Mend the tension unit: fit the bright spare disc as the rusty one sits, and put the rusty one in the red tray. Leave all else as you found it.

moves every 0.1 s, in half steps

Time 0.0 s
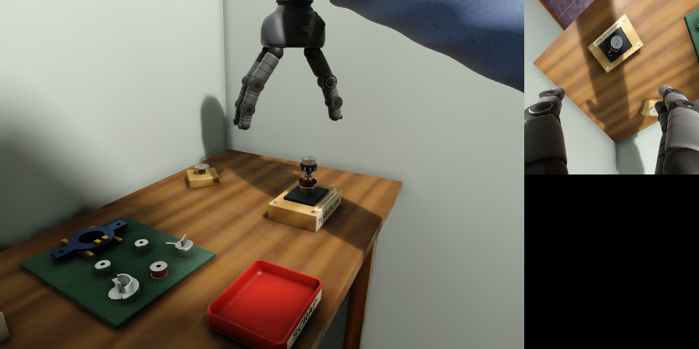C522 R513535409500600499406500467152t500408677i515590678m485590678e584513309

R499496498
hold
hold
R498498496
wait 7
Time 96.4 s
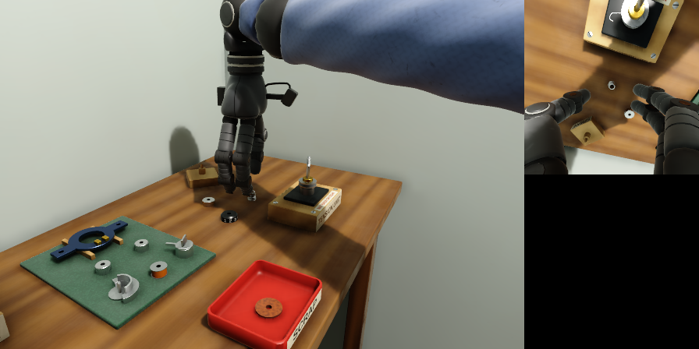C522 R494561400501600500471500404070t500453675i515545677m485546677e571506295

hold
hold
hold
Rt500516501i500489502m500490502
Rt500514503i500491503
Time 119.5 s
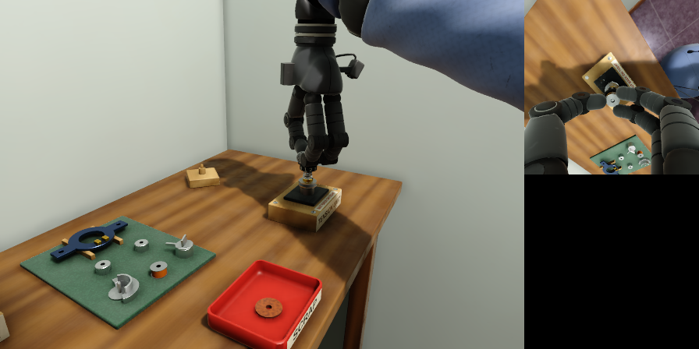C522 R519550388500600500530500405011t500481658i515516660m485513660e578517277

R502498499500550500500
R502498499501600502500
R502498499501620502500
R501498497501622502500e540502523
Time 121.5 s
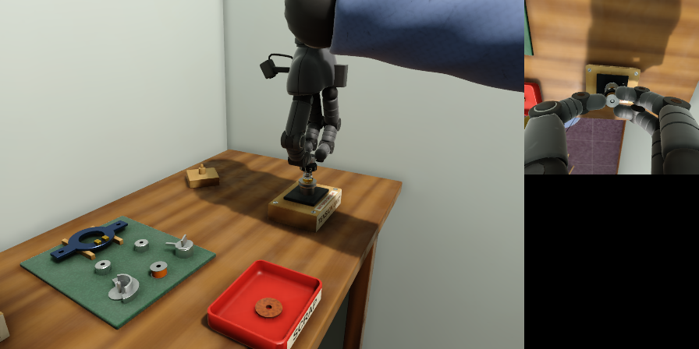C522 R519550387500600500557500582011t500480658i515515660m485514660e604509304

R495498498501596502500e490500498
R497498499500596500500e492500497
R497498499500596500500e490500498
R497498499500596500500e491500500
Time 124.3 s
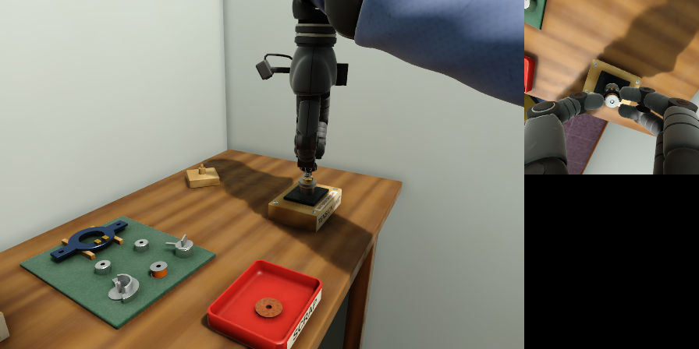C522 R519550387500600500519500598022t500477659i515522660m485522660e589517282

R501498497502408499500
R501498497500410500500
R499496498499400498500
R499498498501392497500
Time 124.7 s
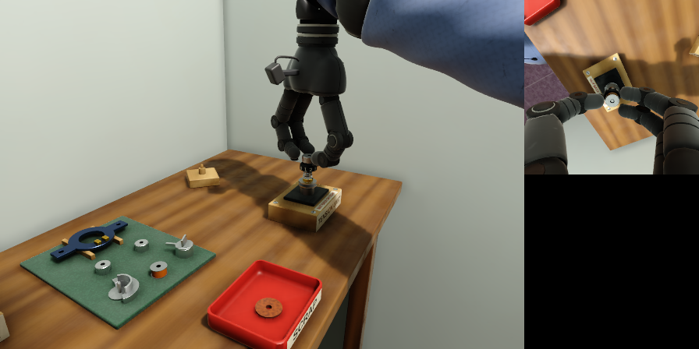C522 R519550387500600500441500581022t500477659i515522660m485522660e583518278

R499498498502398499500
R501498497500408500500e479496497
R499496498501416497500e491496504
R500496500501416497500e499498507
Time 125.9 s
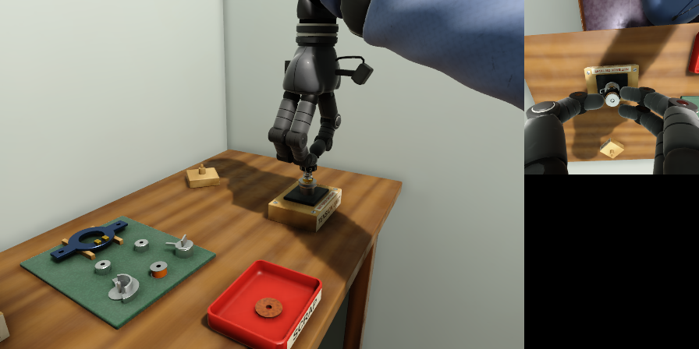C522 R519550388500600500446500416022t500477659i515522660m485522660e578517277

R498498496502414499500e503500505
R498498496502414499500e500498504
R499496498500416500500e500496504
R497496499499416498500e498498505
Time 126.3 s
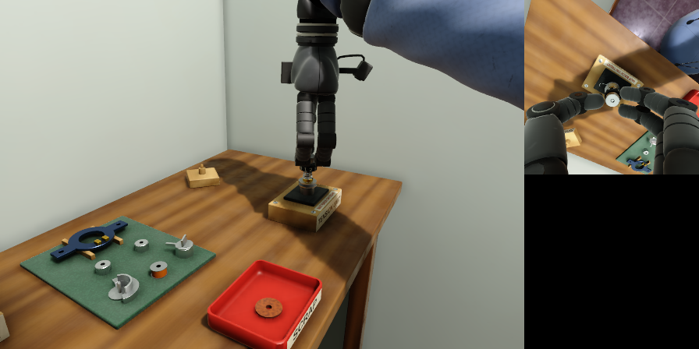C522 R519550388500600500499500400022t500477659i515522660m485522660e579517277

R496498497502430499500e501498506
R498498496502464499500
hold
R501496497500500500500
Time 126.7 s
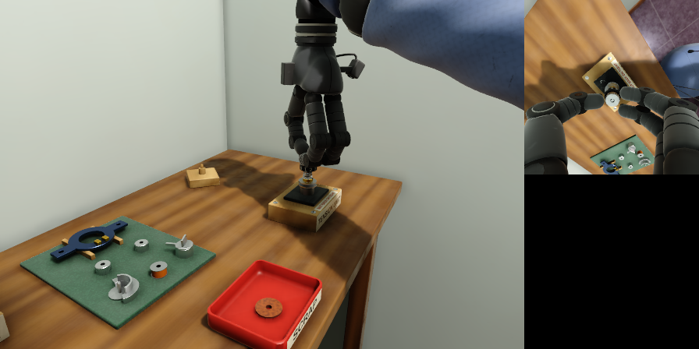C522 R519550388500600500530500405022t500477659i515522660m485522660e579517277

hold
hold
R497498499500504500500t500505500i500495500m500495500
R497498499500508500500
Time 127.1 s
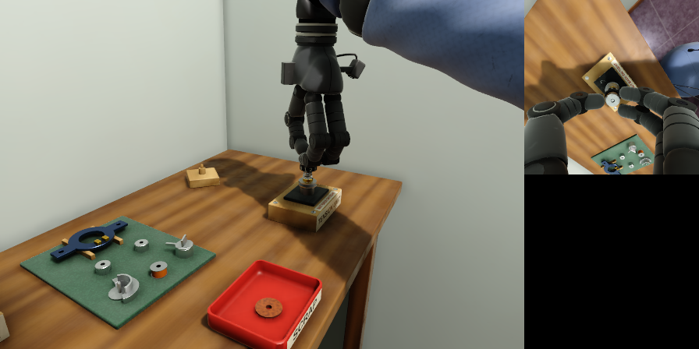C522 R519549388500600500529500404020t500478659i515521660m485521660e579516277

Rt500505500i500495500m500495500
Rt500499500i500495500m500495500
R500498496500502500500i500495500m500495500
Ri500501500m500495500
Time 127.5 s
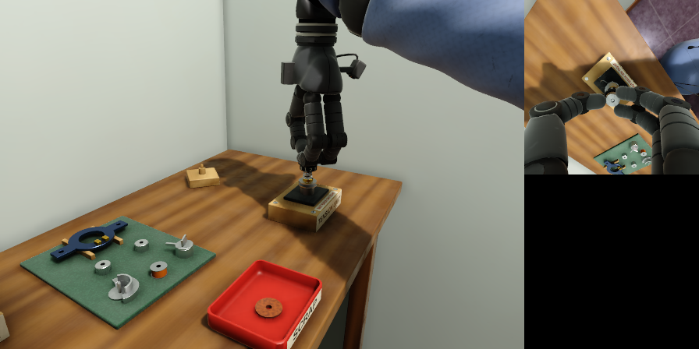C522 R519550388500600500526500403012t500480659i515515660m485515660e579517277

Rt500502499i500500499m500500499
R499498498500510500500t500505498i500498499m500500499
R500498500500550500500t500504498i500497499
R499496498500594500500t500503499
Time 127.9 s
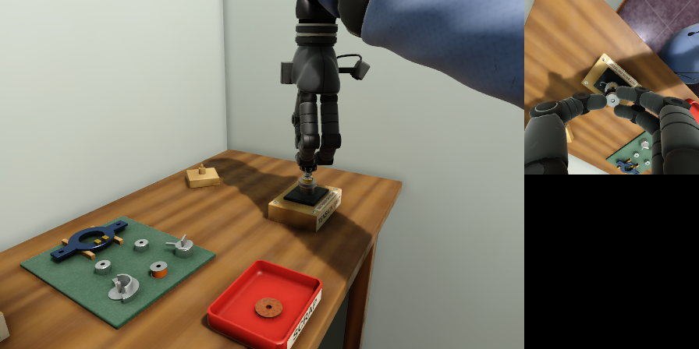C522 R519550388500600500502500400011t500482658i515515660m485515660e580517278

R501496497500616500500t500503499i500497499m500498499
R499498498500620500500m500497499
R498498496501620502500t500504498i500496498e538500528
R498498496501620502500m500496498
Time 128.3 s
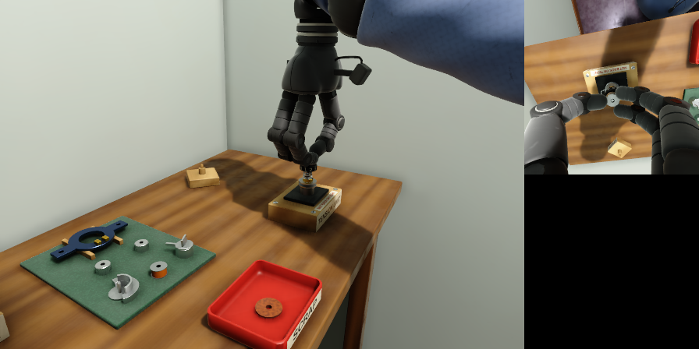C522 R519550388500600500423500436010t500482658i515515660m485514660e588517282

R498498496500620500500t500505498i500495497m500496498
R498498496498618501500
R498496496499618503500
R498496496500620500500
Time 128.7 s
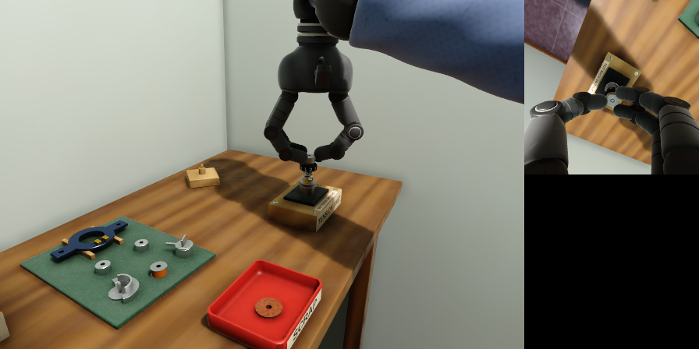C522 R520550388500600500402500518010t500482658i515514660m485514660e595516288

R496498497500620500500e524484544
R496498497500618500500
R496496497499618503500
R496498497498616501500e512478543
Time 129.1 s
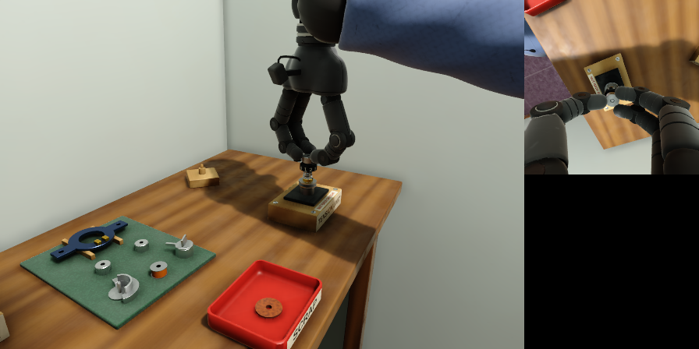C522 R519550387500600500451500587009t500482658i515514660m485514660e600513296

R496498497500610500500
R496498497500602500500
R496498497500596500500e502488521
R496498497498594501500e493494508
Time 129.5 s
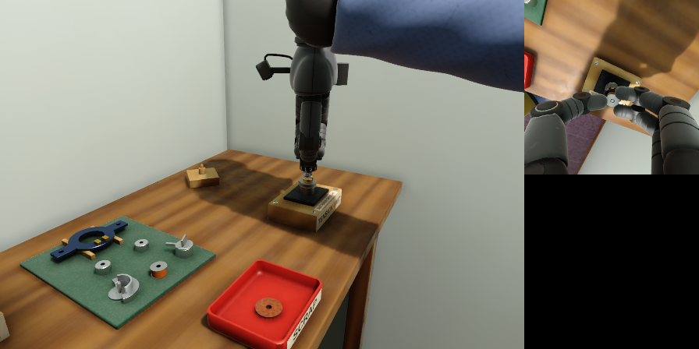C522 R519550387500600500524499597009t500482658i515514660m485514660e604509304

R496498497499594503500e491498500
R496498497501596502500e490500498
R497498499500596500500e490500498
R497498499500596500500e490500498
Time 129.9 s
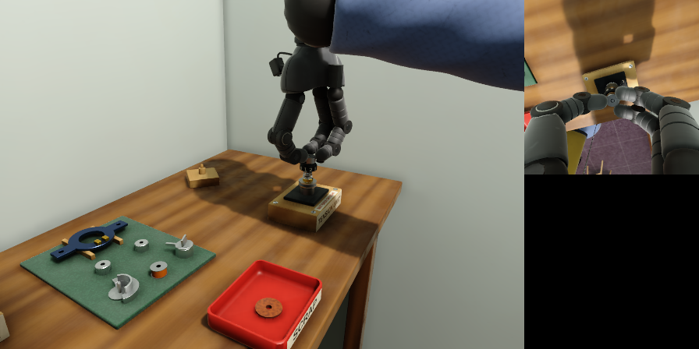C522 R519550387500600500582500558010t500482658i515514660m485514660e604509304

R497498499500598500500e491500500
R497498499501598502500e491500500
R497498499501598502500e493500499
R497498499500598500500e492500497
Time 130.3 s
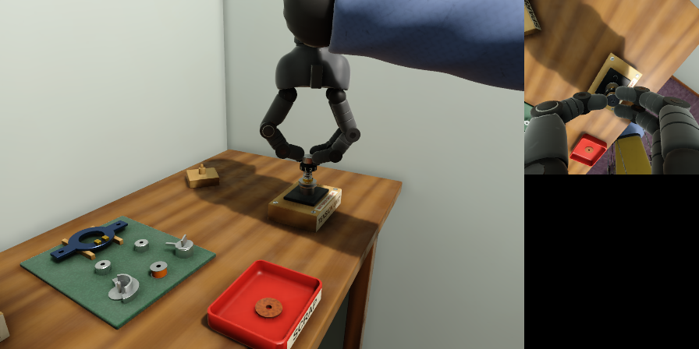C522 R519550388500600500599500489010t500482658i515515660m485515660e603509304

R497498499500598500500e490502498
R497498499501596502500e493500499
R499498498501584502500e493500499
R499498498500550500500
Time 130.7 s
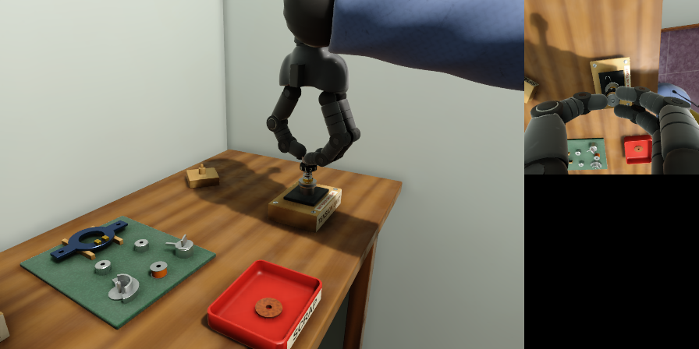C522 R519550388500600500573500431010t500483658i515515660m485515660e603509304

hold
hold
R498498496500494500500t500503499e490506489
R498498496500492500500t500501500i500498499m500498499e487510482
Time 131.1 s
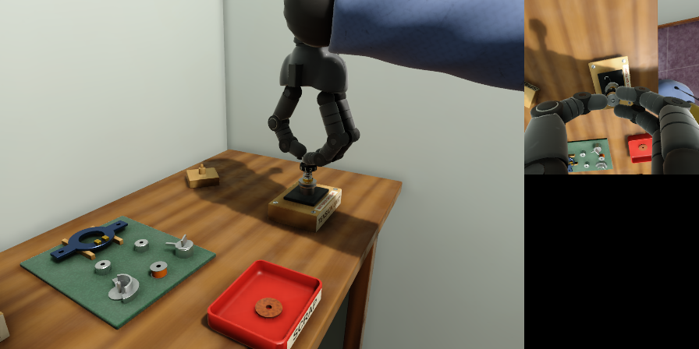C522 R519550388500600500572500430010t500483658i515515660m485514660e603509304

R498498496500494500500t500499500i500501500m500501500e488508484
R496498497500488500500t500498500i500502500m500502500e488508484
R498498496502450499500t500497500i500503500m500504500
R498498496502406499500t500496500i500504500m500505500
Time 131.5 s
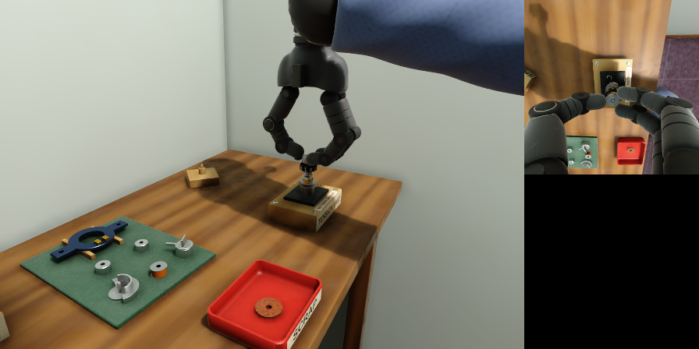C522 R519550388500600500588500452015t500480658i515517660m485517660e601511300

R498498496502384499500i500504500
R498496496500380500500m500503500
R500496496500382500500i500502500m500502500
R501496497502382499500
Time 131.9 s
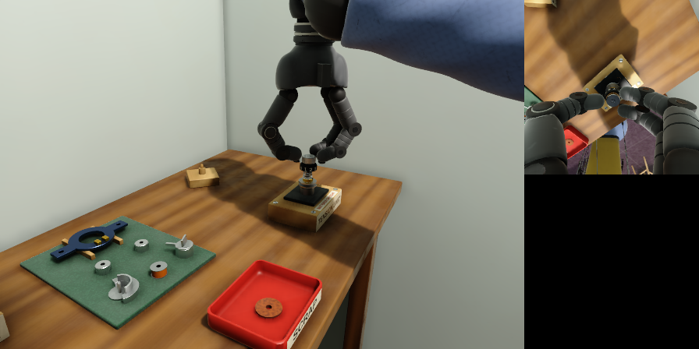C522 R519550388500600499593500537021t500477658i515521660m485521660e596515291

R500500496502380499500
R501498497502380499500t500500501
R500498496502380499500
R501496497502384499500
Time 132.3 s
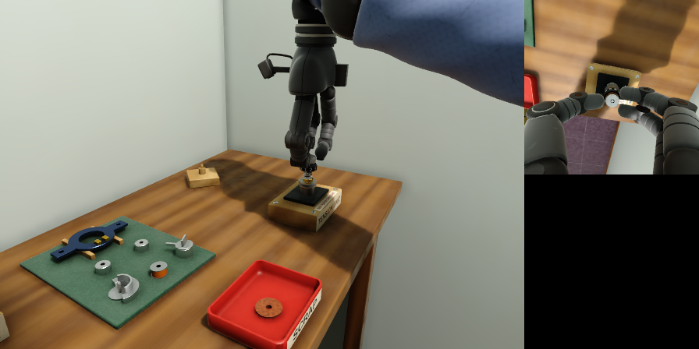C522 R519550387500600500529500596022t500477659i515521660m485521660e591517284

R499496498500396500500
R501498497499408498500
R500498496501410497500
R501498497502398499500
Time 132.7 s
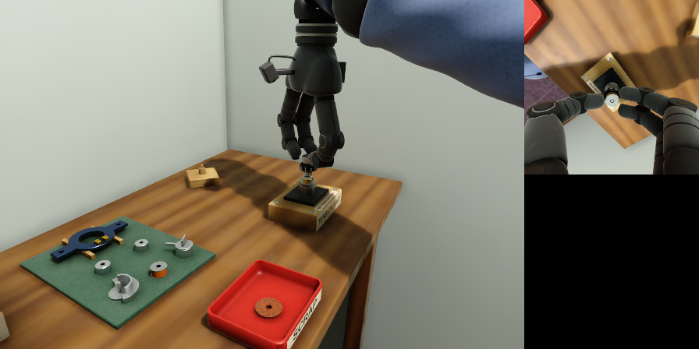C522 R519550387500600500459500591021t500477659i515521660m485521660e585518280

R499498498500390500500
R499498498500398500500
R499496498501410497500e479494499
R499496498501416497500e496496506
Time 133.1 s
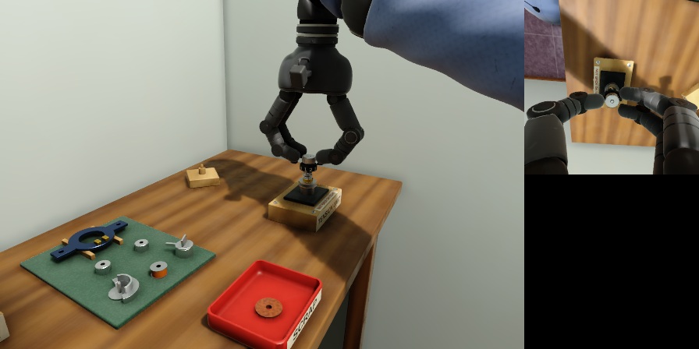C522 R519550387500600500409500540021t500477659i515521660m485521660e579517277

R500496500500416500500e499496507
R500498500500416500500e496496506
R499498498502416499500e498498505
R497496499502414499500e501498506
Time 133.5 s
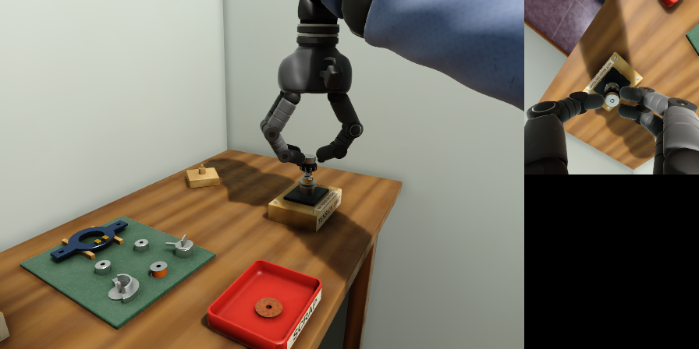C522 R519550388500600500402500479021t500477659i515521660m485521660e579517277

R499496498501414497500e502498508
R499496498501416497500e502498508
R499498498500414500500e501498506
R497498499500414500500e497498504
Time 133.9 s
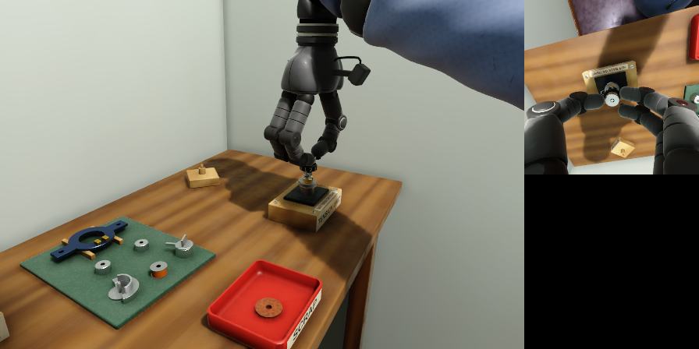C522 R519550388500600500434500425021t500477659i515521660m485521660e579517277

R497498499502416499500e495498504
R498496496502416499500e498498505
R498496496502414499500e500498504
R498498496499414498500e501498506
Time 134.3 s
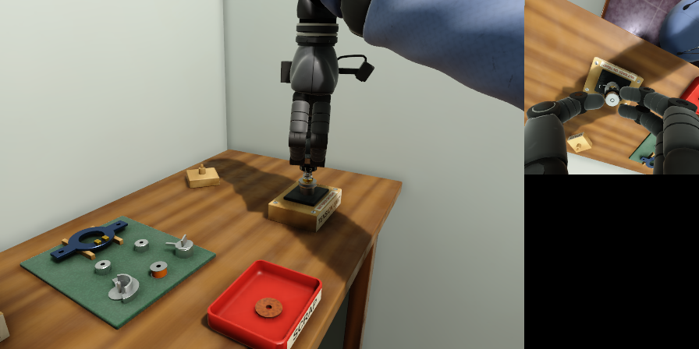C522 R519550388500600500490500400021t500477659i515521660m485521660e578517277

R497498499499414498500e499498507
R497496499502430499500
R499496498502464499500e502498504
R498498496500490500500
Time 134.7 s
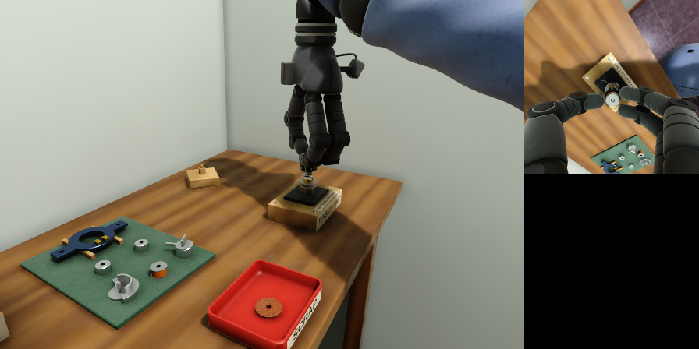C522 R519549388500600500530500405021t500477659i515521660m485521660e578517277

hold
hold
R499496498500504500500t500505500i500495500m500495500
R499496498500508500500
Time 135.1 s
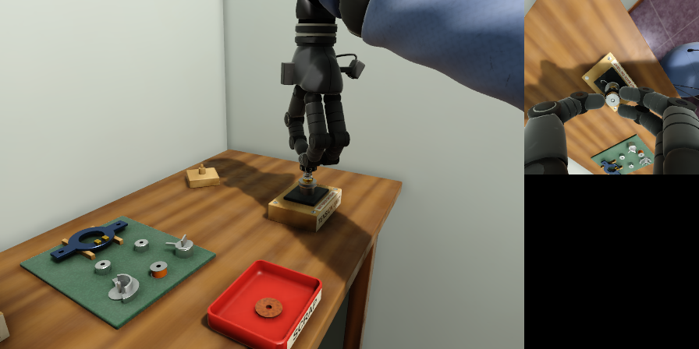C522 R519549388500600500529500404017t500480659i515519660m485519660e578516277

Rt500505500i500495500m500495500
R500498496500504500500t500500499i500495500m500495500
Rt500498499i500495500m500495500
Ri500501500m500495500
